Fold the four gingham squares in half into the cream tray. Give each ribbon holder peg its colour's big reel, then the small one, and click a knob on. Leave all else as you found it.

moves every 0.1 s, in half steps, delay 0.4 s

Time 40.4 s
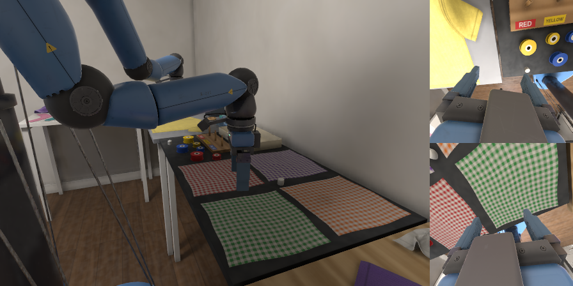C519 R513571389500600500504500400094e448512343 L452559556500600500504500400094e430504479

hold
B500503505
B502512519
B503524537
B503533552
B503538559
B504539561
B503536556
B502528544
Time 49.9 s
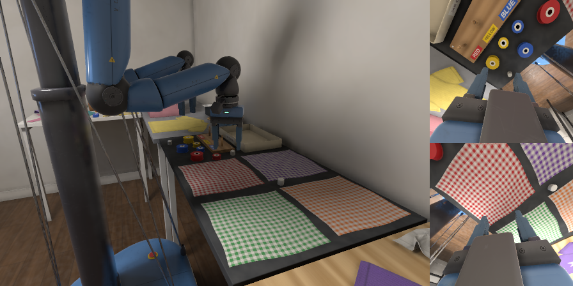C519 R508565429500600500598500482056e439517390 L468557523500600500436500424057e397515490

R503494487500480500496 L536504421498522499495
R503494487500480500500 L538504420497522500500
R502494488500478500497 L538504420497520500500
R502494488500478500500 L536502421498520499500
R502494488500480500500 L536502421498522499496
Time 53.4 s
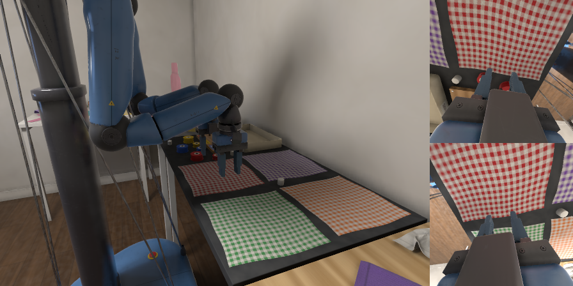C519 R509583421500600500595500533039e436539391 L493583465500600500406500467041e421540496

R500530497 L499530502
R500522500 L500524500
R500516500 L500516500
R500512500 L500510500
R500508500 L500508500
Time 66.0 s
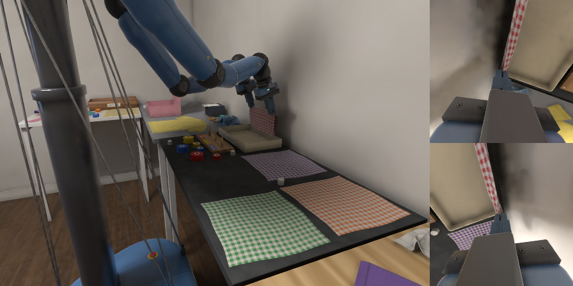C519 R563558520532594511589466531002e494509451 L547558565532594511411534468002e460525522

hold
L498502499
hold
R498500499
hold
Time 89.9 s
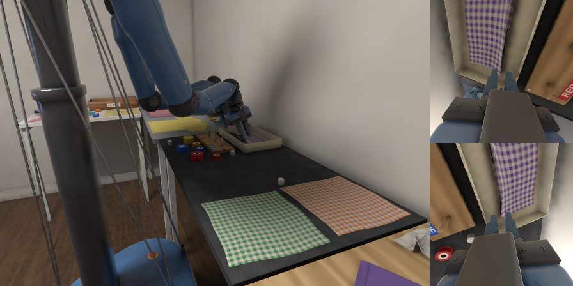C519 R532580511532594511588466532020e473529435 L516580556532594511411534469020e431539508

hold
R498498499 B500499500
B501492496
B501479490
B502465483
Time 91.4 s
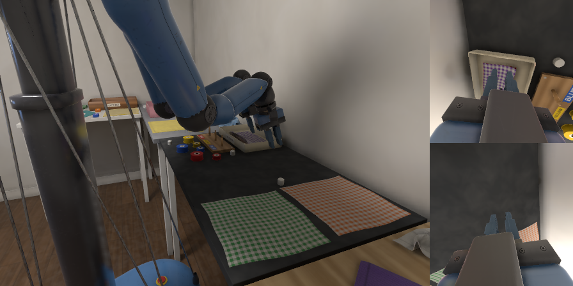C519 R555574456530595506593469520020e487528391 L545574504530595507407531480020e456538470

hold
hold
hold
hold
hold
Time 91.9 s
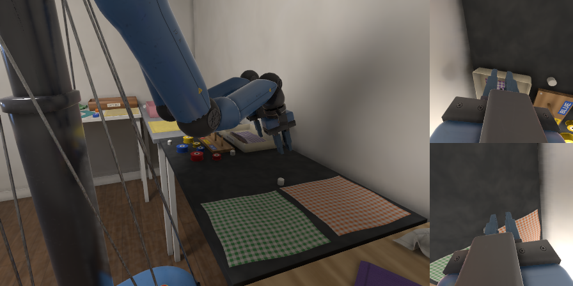C519 R558574446530595506593469518020e489528382 L549574494530595506406531483020e460538461

hold
hold
R498500499 L498500499
R494498482 L492498481
R489498463500498503503 L485498462500498503503
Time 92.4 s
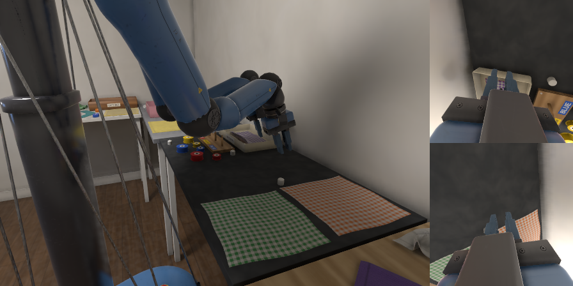C519 R558574446530595505593469518020e489528382 L549574493530595506406531483020e460538461

R482498444499498507500 L474496443498498506500
R476496431499498507506 L469496431498498506506
R474498424498496506500 L465498422499496507500
R472498420496496507503 L464498418498496509500
R473498419498496509500 L466498418496496507500
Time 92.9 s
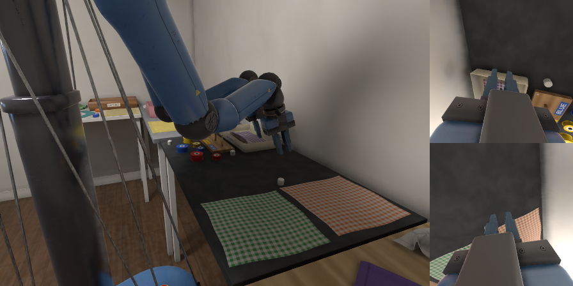C519 R557574442530595506594470519020e487530380 L548574490529595506406530482020e457538460

R475500420498498509500 L468500419498496509505
R475500423498498509500 L468500419498496509500
R477500424496496507505 L468498422496496507500
R477500424496496507500 L471498425496496507500
R478500425498498509503 L473500426497498510505
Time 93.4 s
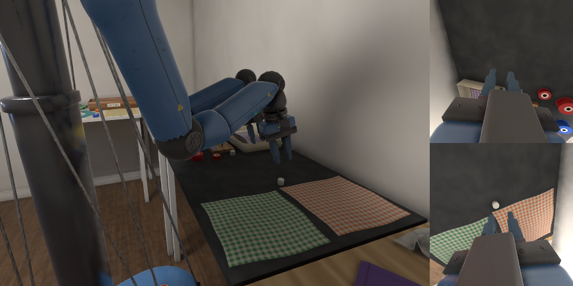C519 R549573421522597505595477522028e479536366 L538573468523597505405523478026e449540455

R479500428498498509500 L474500427497498510500
R480500429496496507500 L477500427496496507500
R482500431496496507500 L479500428496496507500
R481500432498496509503 L479500431496496507504
R482500434498498509500 L481500432496498507500
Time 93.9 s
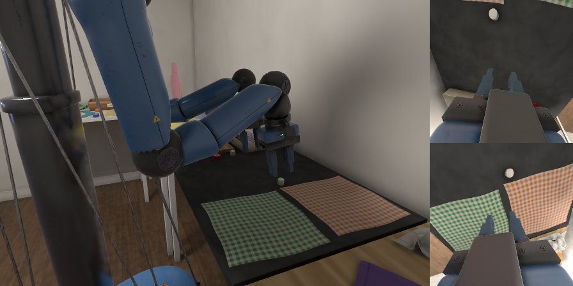C519 R543573400515599504596485525036e471539355 L530573447514599504404515475036e446540453

R484502435498498506500 L482502434498498506500
R485506436496500505500 L485504436498500506500
R485510436496500505500 L484508438498500506500
R485512439498500506500 L484512440496500505500
R487514443 L487514443497500503500
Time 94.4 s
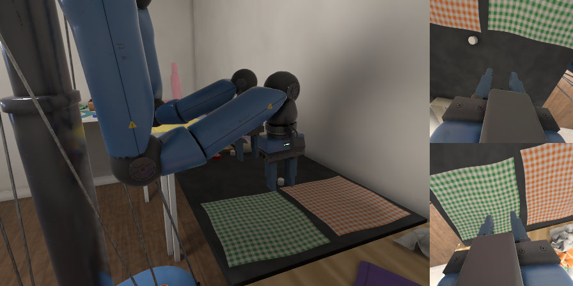C519 R537573381507600503596493529039e464540349 L523573427507600503405508471040e448540451

R489514447497500503500 L490516446499500504500
R490514453497500503500 L491514451497500503500
R492512462497500503500 L494510464497500503500
R496508473 L495508475
R499504486 L497506487499500502500
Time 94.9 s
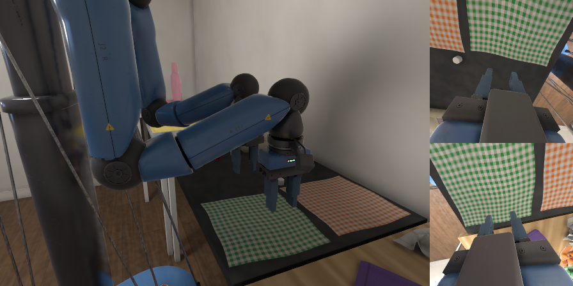C519 R533576363502600502596497529039e457540347 L519576409503600501404503471040e451539447

R498502496
hold
L500498500
hold
hold
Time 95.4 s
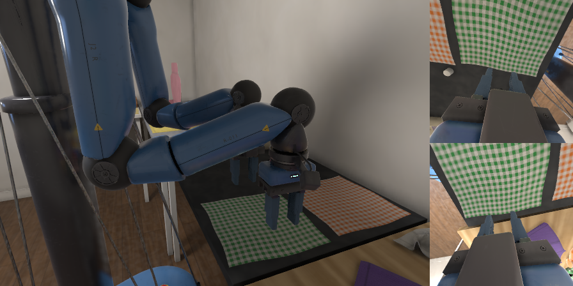C519 R532579354500600500596500529039e455540347 L517579400500600500404500471040e453539444

L501500498
hold
hold
L500498500
hold
hold
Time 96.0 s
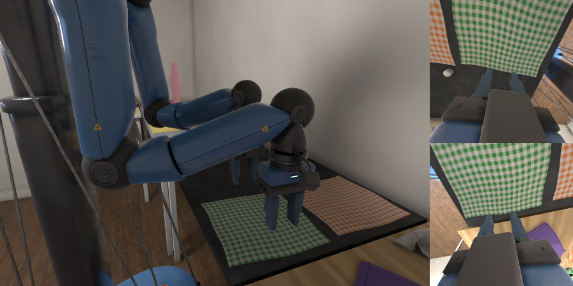C519 R532579354500600500596500529039e454540347 L518579400500600500404500471040e453539444

R500510500 L500510500
R500522500 L500524500
R500534500 L498534499
R500540500 L498540499
R500540500 L500540500
R500536500 L500536500
R500528500 L499528502
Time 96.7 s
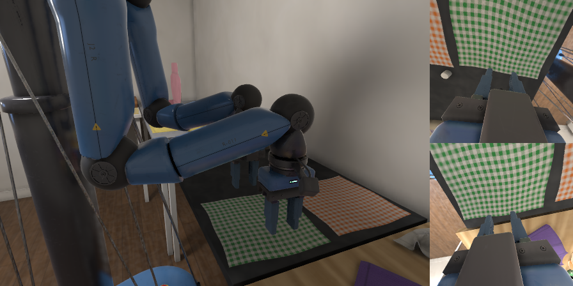C519 R532582354500600500596500529039e454540347 L518582400500600500404500471040e453539444

R500520500 L500520500
R500514500 L500516500
R500510500 L500510500
R500508500 L500506500
L500504500
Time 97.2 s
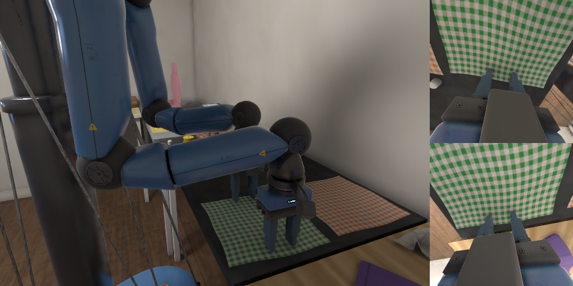C519 R532592354500600500596500529039e452540347 L518592400500600500404500471040e452539445

R500504500 L500504500
hold
hold
R500504500500500500494 L500504500500500500493
hold
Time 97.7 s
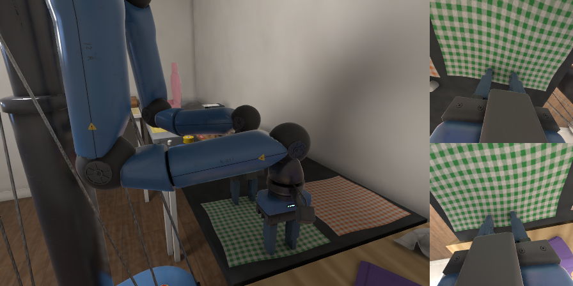C519 R532594354500600500596500529039e452540347 L518594400500600500404500471040e452539445

hold
hold
R501504498500500500494 L500504500500500500494
hold
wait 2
R502504501502500501494 L502504501500500500494
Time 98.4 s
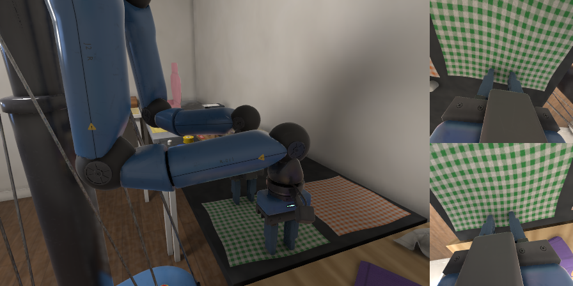C519 R531594354500600500596500529028e452540347 L518594400500600500404500471028e452539445

hold
R500504500500500500500
hold
R500504500500500500494 L500504500500500500494
hold
hold
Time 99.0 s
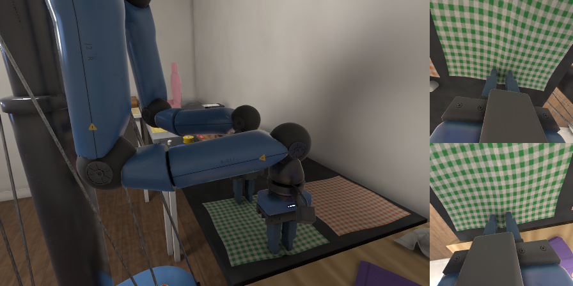C519 R531594354500600500596500529022e453540347 L518594400500600500404500471022e452539445

L500504500
R501504498500500500493 L500504500500500500494
hold
hold
hold
R500504500500500500497 L500504500500500500496
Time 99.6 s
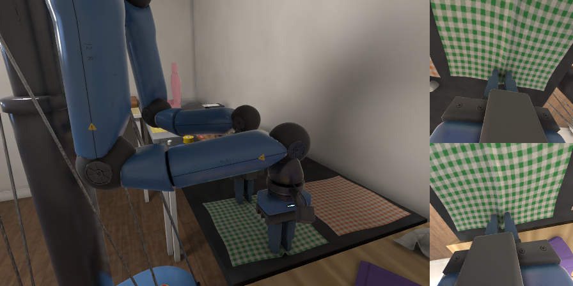C519 R531594354500600500596500529011e452540347 L518594400500600500404500471011e452539445

R500504500500500500497
hold
hold
R500504500502500501495 L499504502500502503495
hold
L500504500500500500500
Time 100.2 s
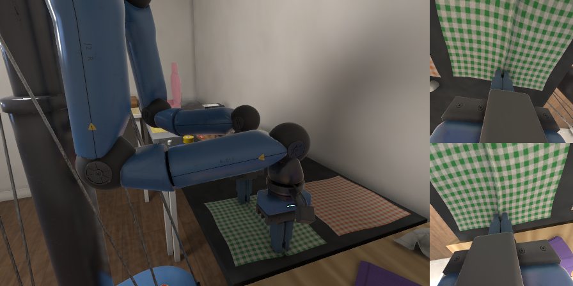C519 R531594354500600500596500529006e452540347 L518594400501600500404501470005e452539445

hold
hold
hold
hold
hold
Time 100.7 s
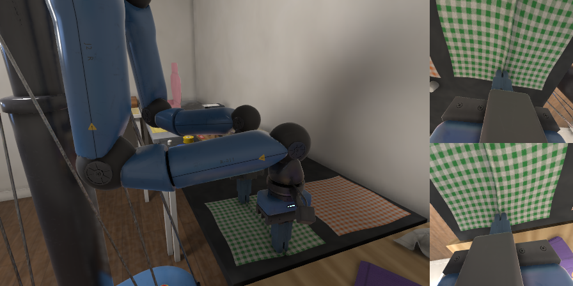C519 R531594354500600500596500529002e452540347 L518594400500600500404500471002e452539445

R501498498 L500498500
R503490500501500498500 L500490500501500498500
R502480501 L500480500
R499474502500500497500 L499474502501500498500
R500468500501500496500 L502468501501500496500
R500466500501500496500 L502466501501500496500
R502466501501500496500 L502466501503500497500
R503464500501500496500 L502464501503500497500
R504462501504500493500 L504462501504500493500
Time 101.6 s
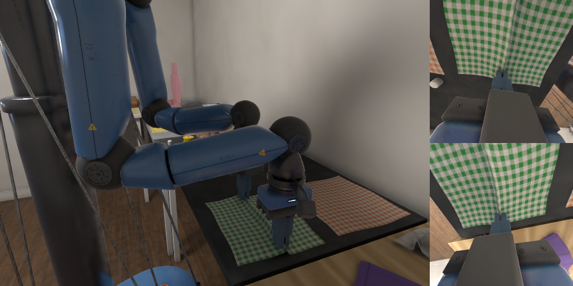C519 R532590354501600501596498529002e452540347 L518590400501600500404501471002e452539445

R506460502505500488500 L506460502505500488500
R509458502505500488500 L507458504506500487500
R510456503505500488500 L512458505506500487500
R515458504504500485500 L515458504504500485500
R516460506504500485500 L516458506503500487500
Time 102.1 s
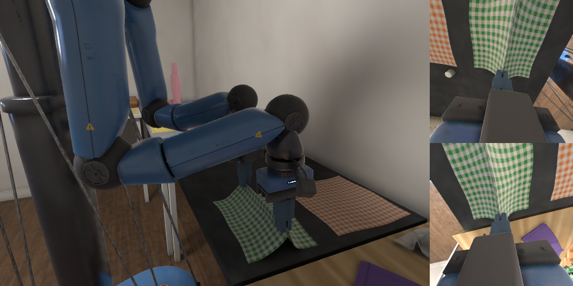C519 R533580354507600503595493529002e451540347 L519580400507600502405507471002e452539445

R518460507505500488500 L518460507505500488500
R519462508503500490500 L518462510506500489500
R523464513503500490500 L523464513505500491500
R529464518505500491500 L529466518502500491500
R535466524504500493500 L532466524502500491500
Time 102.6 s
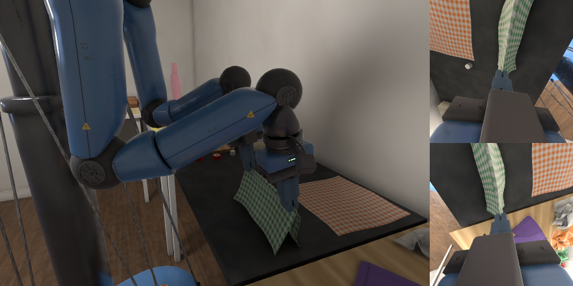C519 R536568355519598507594479528002e450540347 L522568401519598506406520472002e452539444

R537468528501500493500 L537468528504500493500
R538472529502500491500 L540472530504500493500
R537474528504500493500 L538474529504500493500
R531480523504500495500 L531480523502500494500
R522486518501500496500 L522486518501498496500
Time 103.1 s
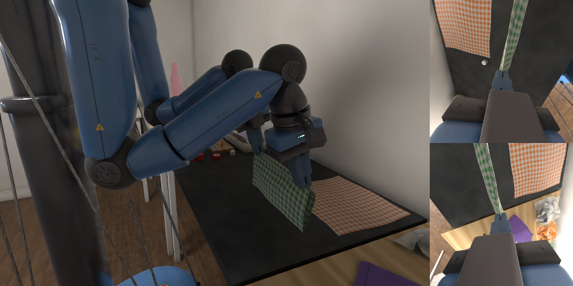C519 R543558360528595510591470527002e457540347 L529558406528595509409530472002e455538443

R512492510 L511492509503498497500
L503496503
hold
hold
hold
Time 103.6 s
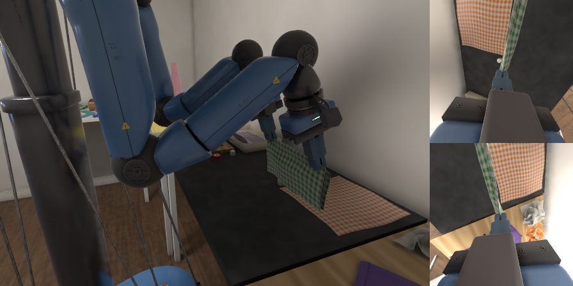C519 R552552367533594512590465527002e466540349 L538552413533594511410535473002e459537442

hold
L499502502
hold
hold
hold
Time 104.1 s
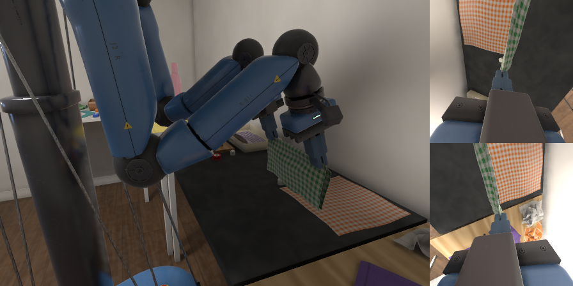C519 R552552367534593512589464527002e466540349 L539552413534593512411536473002e460537442

hold
hold
hold
hold
hold
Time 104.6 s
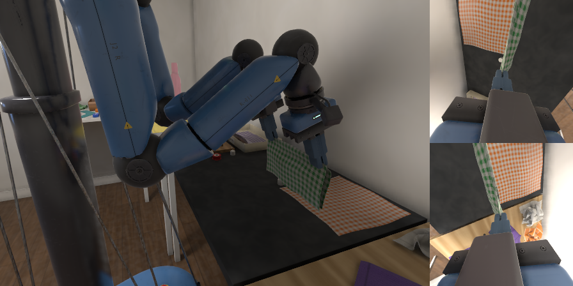C519 R552552367534593512589464527002e466540349 L538552413534593512411536473002e460537442

hold
hold
hold
B499507503
B498518509
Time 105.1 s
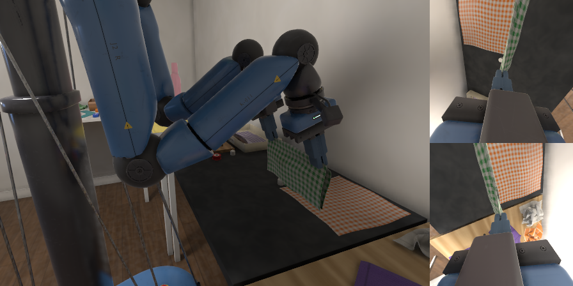C519 R552552367534593512590464527002e466540349 L539552413534593512411536473002e460537442

B497530514
B497540519
B496548522
B495551524
B494551524
B494549524
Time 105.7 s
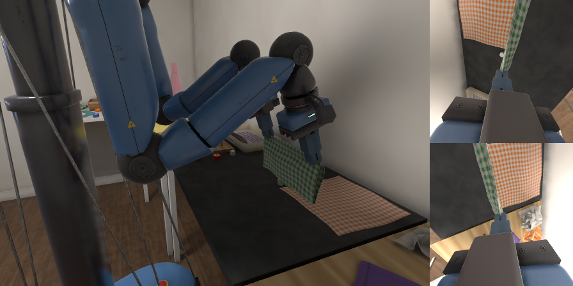C519 R552552375533593513589464529002e466540356 L536552421533593514411536471002e457537449

B495544521
B496536518
B498527514
B499516508
hold
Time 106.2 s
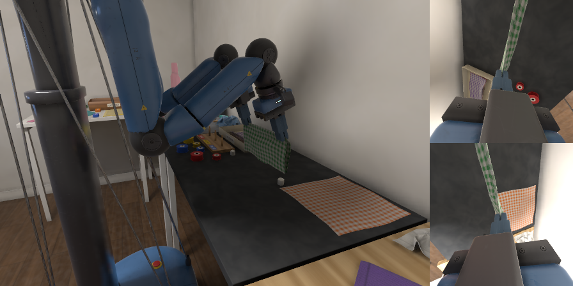C519 R544552415532593515586464537002e461540387 L525552459532593516414536463002e443537478

hold
hold
hold
hold
hold
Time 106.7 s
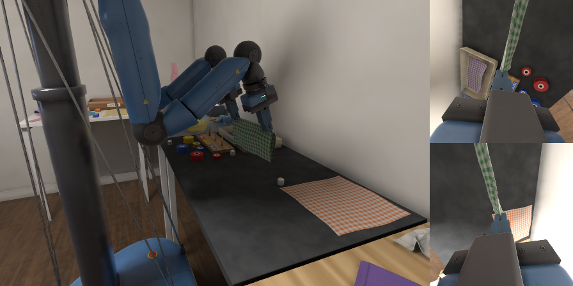C519 R539552433532593516584464541002e457540400 L518552476532593517416536459002e436537491

hold
hold
hold
hold
hold
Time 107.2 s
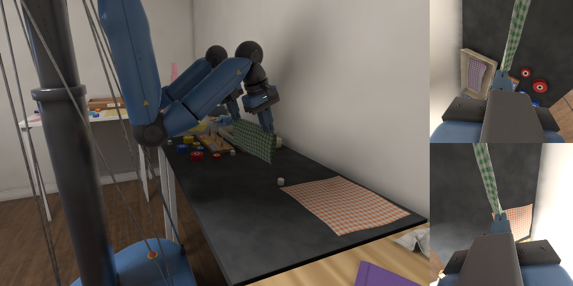C519 R540552432532593517584464541002e458540400 L519552475532593517416536459002e436537491

hold
hold
hold
hold
hold
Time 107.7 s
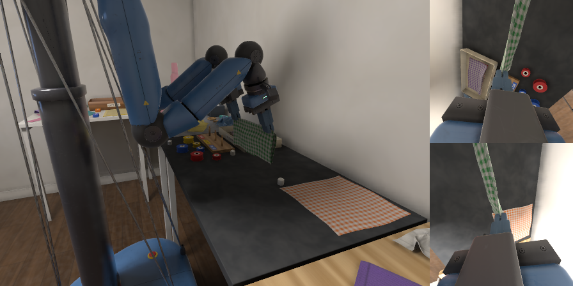C519 R540552431532593517584464540002e458540400 L519552475531593517416536459002e436537491

hold
hold
hold
hold
hold
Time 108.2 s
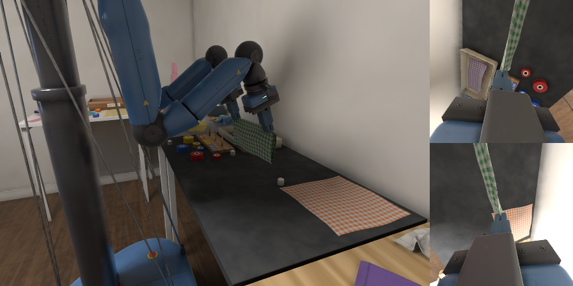C519 R540552432532593517584464540002e458540400 L519552475531593517416536459002e436537491

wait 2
R505498507 L506498508
R510498516500502500500 L516498518500502500500
R515498523500504500500 L524498527500504500500
R520496529500506500500 L530498535500506500500
R522496536497506500500 L534496538498506499500
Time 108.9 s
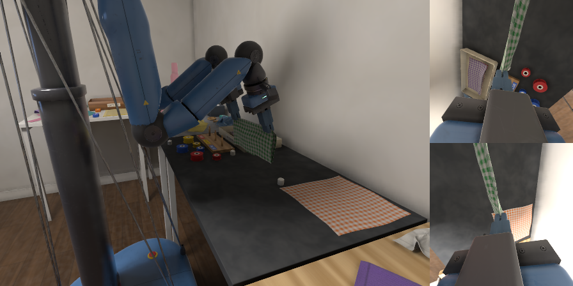C519 R540552432532593517584464540002e458540400 L519552475531593517416536459002e436537491

R522496539497506500500 L533496542497506500500
R521496541500506500500 L532496547499508502500
R520498542500506500500 L530496548500508500500
R519498544500506500500 L528496548500506500500
R519496546500506500500 L525498549500506500500
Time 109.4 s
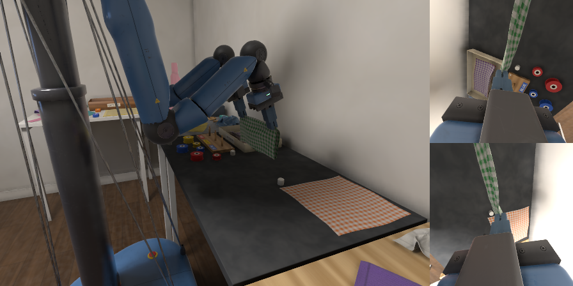C519 R545551440532594514586465537002e464539403 L527551484532594515414535463002e440536492

R519496549500506500500 L522498549
R518498551 L519498552500502500500
R517500552 L517498555
R515498554 L517498558
R516498557 L517498558501500498500
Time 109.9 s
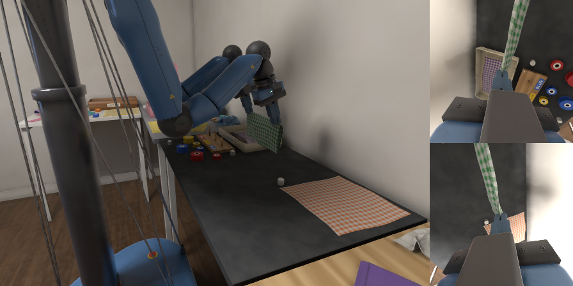C519 R551551452532594512588466532002e472537410 L535551497532594512412534468002e446535496

R516498560 L514500558
R515498561 L512498561
R512498561 L512498561
R510498560 L510498560
R507498560 L507500560
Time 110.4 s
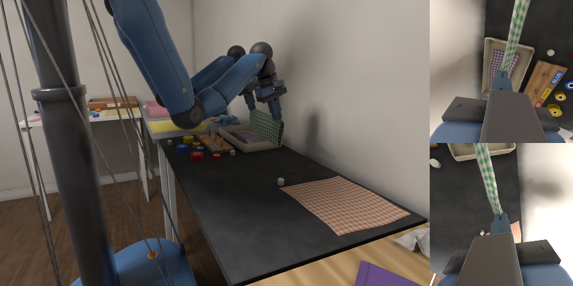C519 R555551468532594511589466531002e479533418 L540550513532594512411534469002e450533501

R506500562 L506500562
R505500563 L504500565
R502500567 L501500568
R501502571 L503502569
R501504571 L501504571
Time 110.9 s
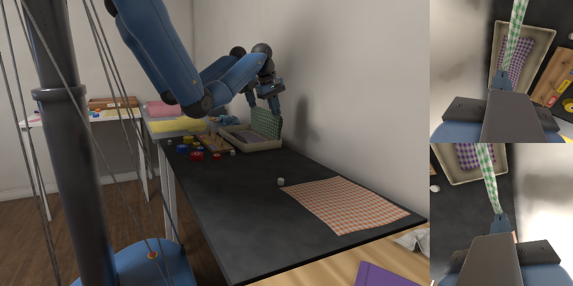C519 R558550485532594511589466531002e485528428 L543550530532594512411534469002e453531507

R501504568 L501504568
R502504561 L502504561
R500506554 L500506554
R499506543 L500508544
R499508533 L501510534
